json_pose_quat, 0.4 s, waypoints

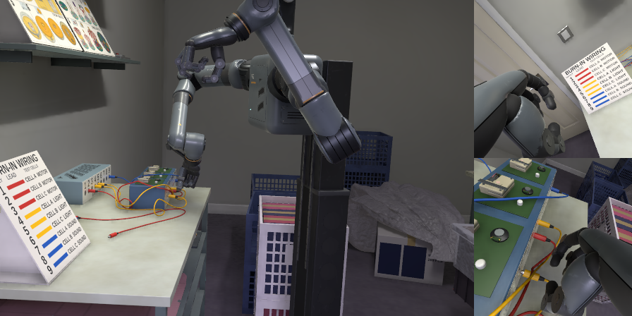R 341 -270 881, 32 3 -95, -38 -91 -15, 11, tips 17 27 107, 26 66 108, 6 44 75, -13 41 67. L 393 440 1297, 20 -2 -98, -97 11 -20, 10, tips 18 -28 107, 26 -65 109, 6 -44 75, -13 -40 67. Base. Camera 551 1567 1307, -22 -96 -16, -97 22 4
{"right": {"position": [0.341, -0.270, 0.881], "rotation": [0.047, -0.965, 0.203, -0.156], "gripper": 0.011, "thumb": [0.017, 0.027, 0.107], "index": [0.026, 0.066, 0.108], "middle": [0.006, 0.044, 0.075], "ring": [-0.013, 0.041, 0.067]}, "left": {"position": [0.393, 0.440, 1.297], "rotation": [0.066, -0.662, 0.742, -0.075], "gripper": 0.010, "thumb": [0.018, -0.028, 0.107], "index": [0.026, -0.065, 0.109], "middle": [0.006, -0.044, 0.075], "ring": [-0.013, -0.040, 0.067]}, "base": [0.000, 0.000, 0.000]}

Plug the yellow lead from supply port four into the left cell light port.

{"right": {"position": [0.321, -0.266, 0.887], "rotation": [0.045, -0.966, 0.204, -0.155], "thumb": [0.018, 0.028, 0.108], "index": [0.026, 0.065, 0.108], "middle": [0.006, 0.044, 0.074], "ring": [-0.013, 0.041, 0.066]}, "left": {"thumb": [0.017, -0.028, 0.107], "index": [0.025, -0.065, 0.108], "middle": [0.006, -0.044, 0.074], "ring": [-0.013, -0.040, 0.066]}}
